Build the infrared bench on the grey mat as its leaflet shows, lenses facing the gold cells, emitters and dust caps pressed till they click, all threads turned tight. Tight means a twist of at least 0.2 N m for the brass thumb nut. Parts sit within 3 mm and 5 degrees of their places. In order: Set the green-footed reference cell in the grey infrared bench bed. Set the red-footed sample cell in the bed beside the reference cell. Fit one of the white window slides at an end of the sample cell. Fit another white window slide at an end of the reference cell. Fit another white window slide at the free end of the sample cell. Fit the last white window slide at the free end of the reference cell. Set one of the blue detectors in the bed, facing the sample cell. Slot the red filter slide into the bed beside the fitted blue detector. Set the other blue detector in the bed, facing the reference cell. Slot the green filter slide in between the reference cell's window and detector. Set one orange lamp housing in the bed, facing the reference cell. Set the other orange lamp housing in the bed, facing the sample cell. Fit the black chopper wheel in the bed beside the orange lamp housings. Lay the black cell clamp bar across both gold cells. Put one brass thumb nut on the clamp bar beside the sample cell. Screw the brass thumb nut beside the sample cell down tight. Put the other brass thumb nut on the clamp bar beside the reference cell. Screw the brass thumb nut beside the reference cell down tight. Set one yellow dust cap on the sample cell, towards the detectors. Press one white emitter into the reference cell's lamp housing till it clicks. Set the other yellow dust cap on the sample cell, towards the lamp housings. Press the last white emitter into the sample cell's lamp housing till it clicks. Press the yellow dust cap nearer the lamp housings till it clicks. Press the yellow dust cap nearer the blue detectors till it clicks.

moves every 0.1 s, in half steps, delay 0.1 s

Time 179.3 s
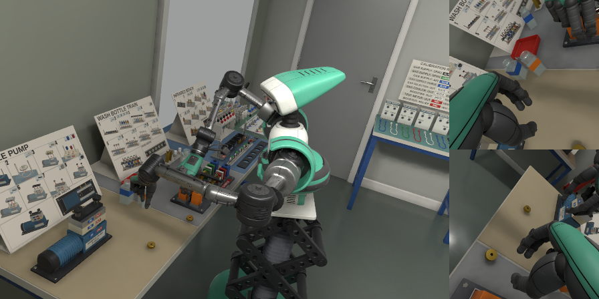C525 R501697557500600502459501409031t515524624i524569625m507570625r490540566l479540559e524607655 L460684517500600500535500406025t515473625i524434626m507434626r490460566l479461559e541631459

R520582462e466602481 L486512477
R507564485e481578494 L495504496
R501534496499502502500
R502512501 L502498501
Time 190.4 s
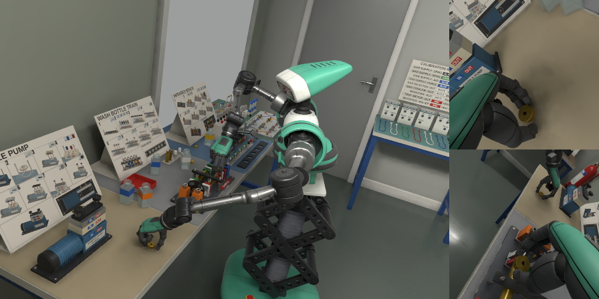C525 R528684604500600500460500408018t514530624i524562625m506564625r490543556l478541551e546614708 L472716509500600500591500460029t515476625i524432626m507432626r490460566l479461559e571637502

R511526524 L499498502t500494500i500506500m500506500
R508532515501500502500 Lt500498499i500502499m500502499
R503524505 Lt501488496i499505498m499505497r500500499l500500499
Lt502479493i499509497m499509496r500500497l500500497
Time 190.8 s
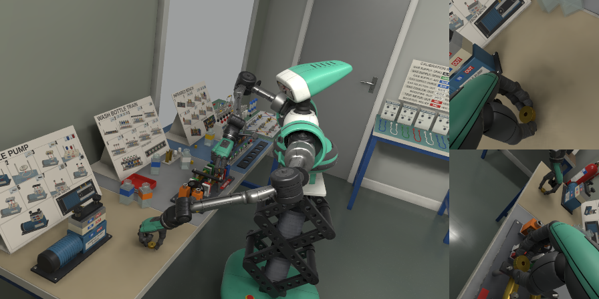C525 R529690608498600501460500408018t514530624i524562625m506564625r490543556l478541551e546616711 L472715509500600500591500459020t515472624i524437625m507436625r490460566l479461559e571637502

R500502500 Lt503475491i498512496m499512495
Lr500500497l501499498
L502482501t502477492r500500497l501499498
L502456501i498513496l501499498
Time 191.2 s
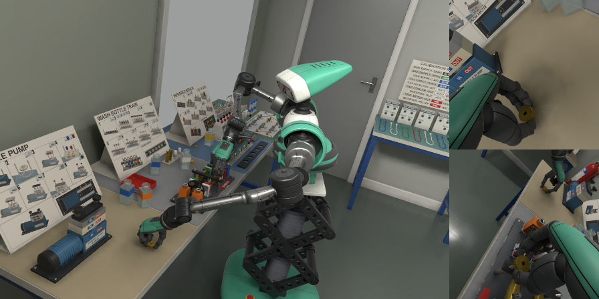C525 R529691607498600501460500408018t514530624i524562625m506564625r490543556l478541551e546617711 L472715509500600500591500459018t515470624i524437625m506437625r490460562l479460556e572637502

L502426509500496500500r500500497l500500498
L504406522500490500500
L507400546500482500500r500499497l500500498
L511408568501472498500
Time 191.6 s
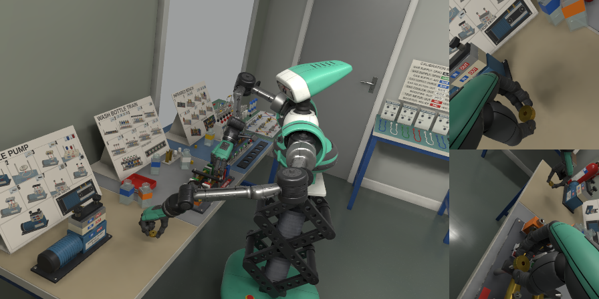C525 R529691607498600501460500408018t514530624i524562625m506564625r490543556l478541551e546617711 L473699512499600500593501464018t515470624i524437625m506437625r490460559l479460553e578634500

L513424588501462498500
L516440601501456498500r500499499l500499499
Rt502516496i498491497 L515456609500454500500
L516470613500450500500
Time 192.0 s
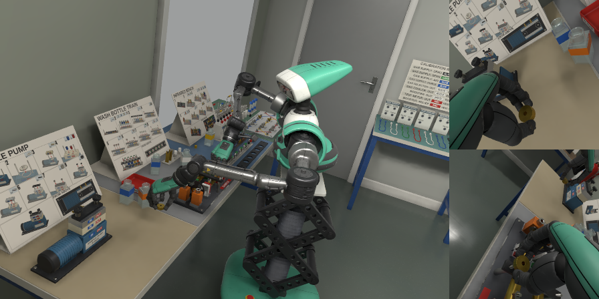C525 R529691607498600501460500408018t514530624i524562625m506564625r490543556l478541551e546617711 L476684531500600500600500491018t515470624i524437625m506437625r490458557l478459552e580633500

L515486615501450498500r499499499
L516498613502450501500
L513512594502458501500e430494525
L509522566500470500500
